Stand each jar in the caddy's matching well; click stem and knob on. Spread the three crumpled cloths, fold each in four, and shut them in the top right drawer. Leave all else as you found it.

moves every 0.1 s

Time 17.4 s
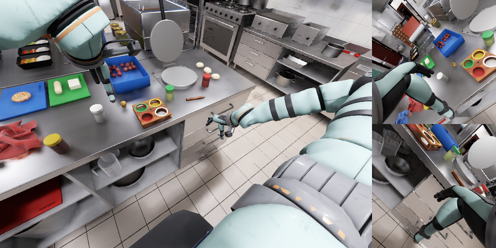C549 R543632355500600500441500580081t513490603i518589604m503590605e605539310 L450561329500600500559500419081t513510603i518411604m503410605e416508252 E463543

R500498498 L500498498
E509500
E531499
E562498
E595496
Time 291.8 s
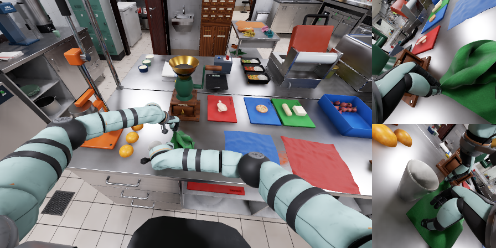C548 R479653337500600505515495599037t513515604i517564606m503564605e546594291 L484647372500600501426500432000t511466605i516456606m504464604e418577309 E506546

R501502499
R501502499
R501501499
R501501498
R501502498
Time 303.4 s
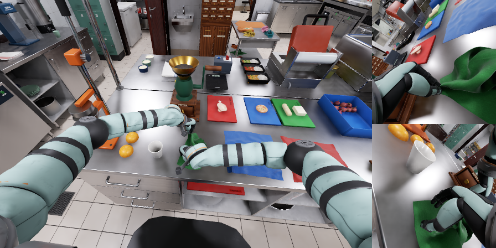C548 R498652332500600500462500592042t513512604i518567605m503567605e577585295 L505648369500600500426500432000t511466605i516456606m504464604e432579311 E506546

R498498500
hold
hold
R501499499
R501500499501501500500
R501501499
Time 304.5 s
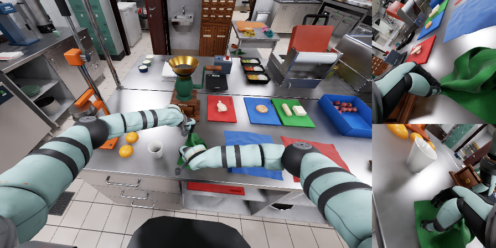C548 R497654332500600501463499593042t513512604i518567605m503567605e576587295 L504648369500600500426500432000t511466605i516456606m504464604e432579311 E506546

R501502499
R501502499
R500502499
R500503499
R501498499
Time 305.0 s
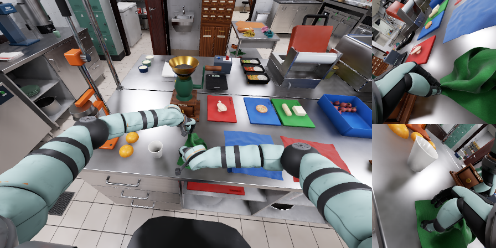C547 R497655333500600501463499593042t512512604i518567605m503567605e575587295 L504648369500600500426500432000t511466605i516456606m504464604e432579312 E506546

hold
R500499500
hold
hold
hold
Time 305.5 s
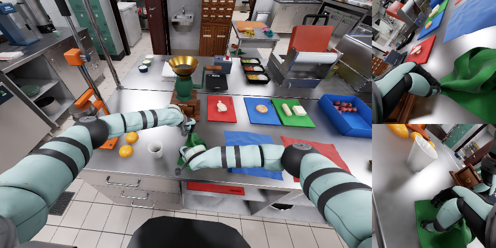C547 R497655333500600501463499593043t512512604i518567605m503567605e575587295 L504648369500600500426500432000t511466605i516456606m504464604e432579312 E506546

hold
R500501499
hold
Rt501501501
R500501499
hold
R501502499
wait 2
Rt501503500i500498501m500498501
R500502499t500505499i500496500m500496500
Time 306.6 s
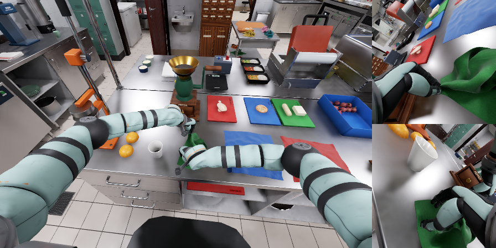C547 R497655333500600500463500593041t512513605i518566605m503566605e575587295 L504648369500600500426500432000t511466605i516456606m504464604e432579312 E506546

Ri500495500m500495500
R500501499t500505500i500495500m500495500
Rt500504500i500495500m500495500
Rt501504500i500495500m500495500
R501502499t501504500i500495500m500495500
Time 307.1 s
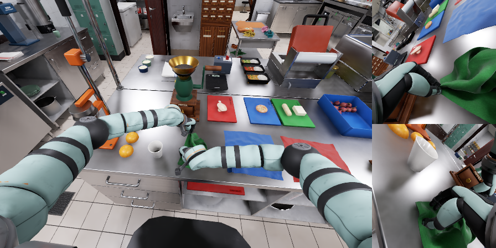C547 R497655333500600501463499593030t512517604i518559605m503559605e575587295 L504648369500600500426500432000t511466605i516456606m504464604e432579312 E506546

Rt501504500i500495500m500495500
Rt500504500i500495500m500495500
R500501500t500504500i500495500m500495500
Rt500505500i500495500m500495500
R500502499i500495500m500495500
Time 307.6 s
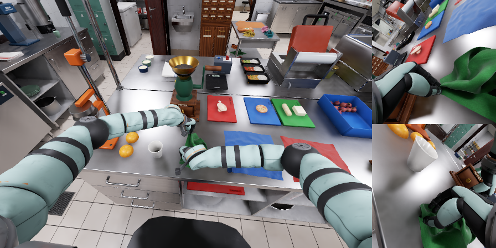C547 R497655333500600501463499593019t512521604i518553605m503552605e575587295 L504648369500600500426500432000t511466605i516456606m504464604e432579312 E506546

Rt500505500i500494500m500495500
Rt500505500i500494500m500495500
Rt501505500i500494500m500495500
Rt500505500i500493499m500494500
R501501498t500505500i500498499m500494500
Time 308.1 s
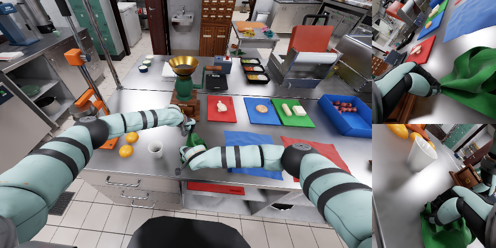C547 R497655333500600502463498593004t513528605i518546606m503544606e575588295 L504648369500600500426500432000t511466605i516456606m504464604e432579312 E506546

R501502498t500505500m500494500
Rt500505500m500495499
Rt500506500m500499499
Rt500506500
Rt500507499
